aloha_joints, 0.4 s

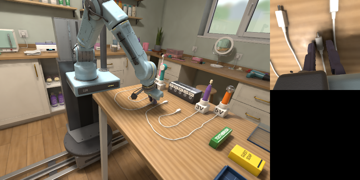R joints 6 48 31 108 -6 28 -86, 531 212 21, -3 39 -92, 100 5 -1, 21. Torso joints 504. Base. Camera 969 -250 366, -72 55 -42, 58 81 8
[0.102, 0.834, 0.539, 1.887, -0.101, 0.480, -1.500, 0.29, 0.504, 0.000, 0.000, 0.000]

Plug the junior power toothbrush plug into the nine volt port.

[0.093, 0.847, 0.533, 1.883, -0.100, 0.467, -1.493, 0.00, 0.504, 0.000, 0.000, 0.000]
